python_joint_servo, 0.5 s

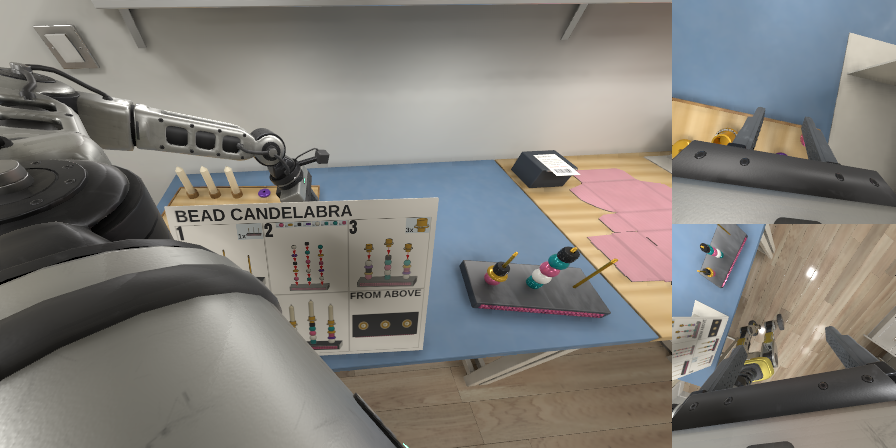R joints -9 137 38 86 -42 110 -154, 346 -312 523, 0 0 -100, 0 -100 0, 110. L joints 83 93 -108 112 -86 44 -31, 370 384 84, 30 -29 -91, -70 -72 0, 52. Torso joints 465. Base. Head 44 48. Camera 97 55 516, 48 47 -74, 70 -72 0
right.servo_j([-0.157, 2.391, 0.670, 1.506, -0.727, 1.920, -2.691])
right.gripper.move(0.110)
left.servo_j([1.449, 1.617, -1.892, 1.948, -1.497, 0.767, -0.549])
left.gripper.move(0.052)
torso.move(0.465)
base.move(0.000, 0.000, 0.000)
head.move(0.769, 0.833)

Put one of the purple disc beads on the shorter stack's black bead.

right.servo_j([-0.160, 2.396, 0.672, 1.495, -0.726, 1.925, -2.695])
left.servo_j([1.411, 1.840, -1.957, 1.973, -1.393, 0.727, -0.833])
torso.move(0.462)
head.move(0.767, 0.832)
